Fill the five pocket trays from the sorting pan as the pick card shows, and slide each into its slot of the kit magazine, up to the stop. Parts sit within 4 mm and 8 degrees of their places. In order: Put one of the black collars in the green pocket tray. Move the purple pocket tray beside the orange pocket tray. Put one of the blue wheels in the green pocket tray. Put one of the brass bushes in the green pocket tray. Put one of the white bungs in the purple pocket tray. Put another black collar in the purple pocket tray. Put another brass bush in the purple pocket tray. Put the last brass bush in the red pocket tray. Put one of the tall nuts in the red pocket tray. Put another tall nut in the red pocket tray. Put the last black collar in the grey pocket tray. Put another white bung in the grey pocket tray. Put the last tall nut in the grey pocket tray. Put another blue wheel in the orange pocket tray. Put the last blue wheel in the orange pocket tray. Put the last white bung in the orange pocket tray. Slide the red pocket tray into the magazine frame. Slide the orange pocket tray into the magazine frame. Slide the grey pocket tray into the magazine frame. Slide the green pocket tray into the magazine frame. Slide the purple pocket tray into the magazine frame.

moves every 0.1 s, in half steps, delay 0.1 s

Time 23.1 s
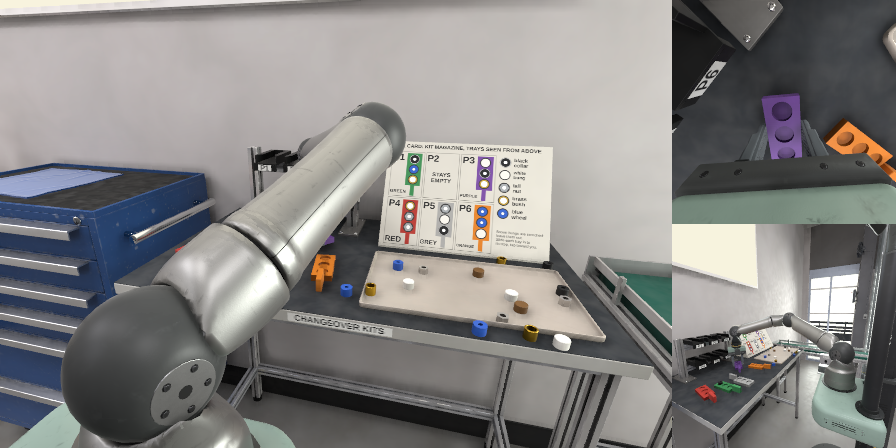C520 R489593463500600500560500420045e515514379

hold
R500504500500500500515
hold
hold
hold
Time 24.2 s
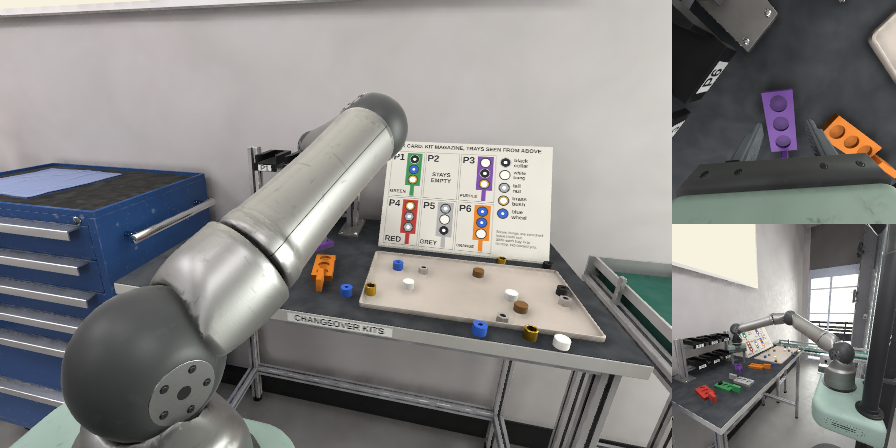C520 R489586460500600500559500419060e516509376

R532486404499516501484
R535498398499516501500
R535500398499516501500
R535504398499518501500
R535510398500518500500e521460413
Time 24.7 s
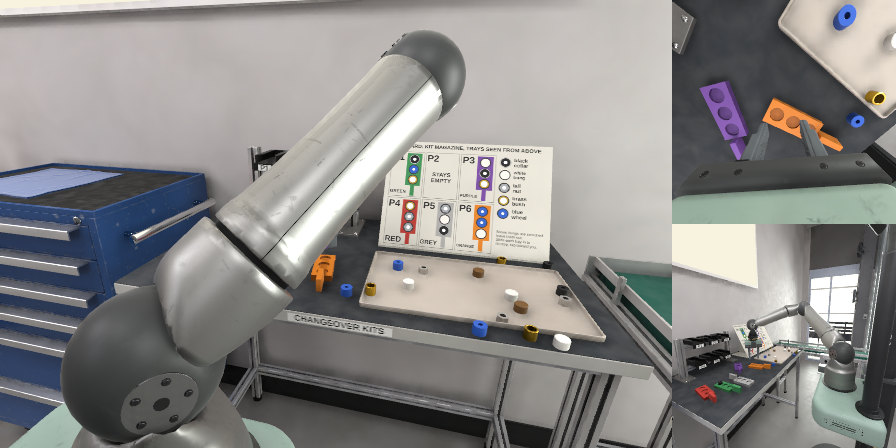C520 R498581435500600500546500411044e526494353

R535514401500516500500
R533516405499516501500
R527516424497512500500
R518512448499508499500
R509508473
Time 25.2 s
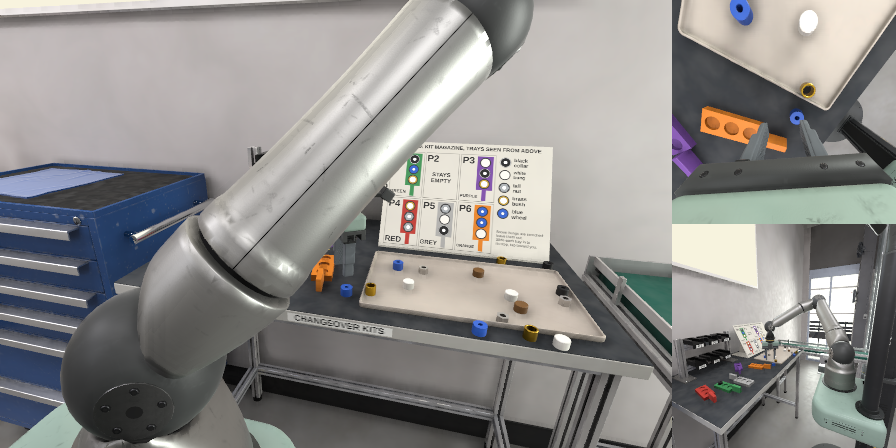C520 R507585409500600500532500405044e530484332

R503502491499502501500
hold
R500500500
R500504500
R500526500
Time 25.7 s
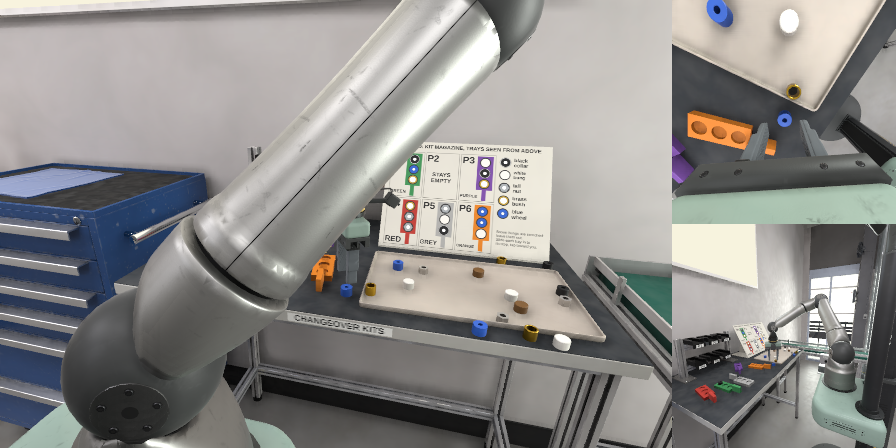C520 R508586406500600500530500405044e530483329

R501546499
R500538500e515520514
R500522500
R500510500
R500504500
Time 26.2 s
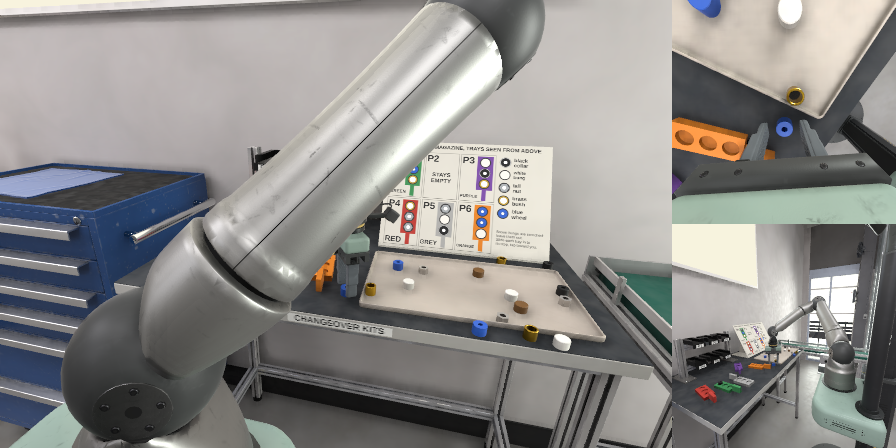C520 R509594405500600500530500405044e532487332

R500502500
R500500500500500500460
R500500500500500500460
R500500500501500499467
hold
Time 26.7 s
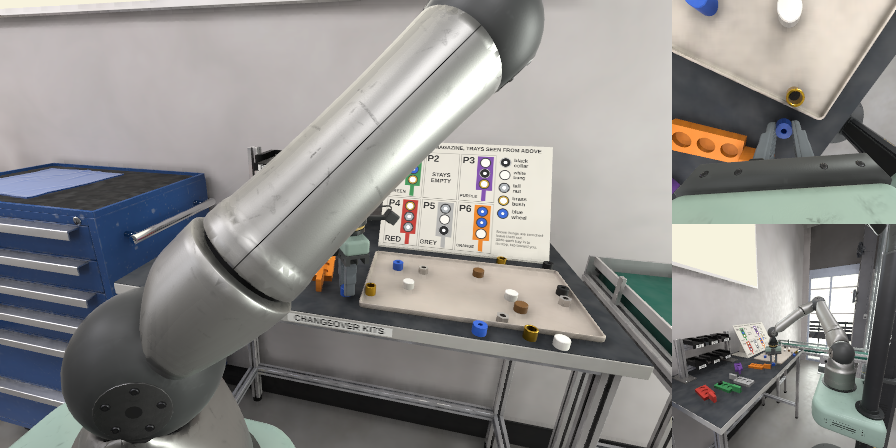C520 R509594405500600500530500405022e532487333

R500496500
R496476502499498501500
R493456504500496500500
R482450511500492500500
R472454515500486500500
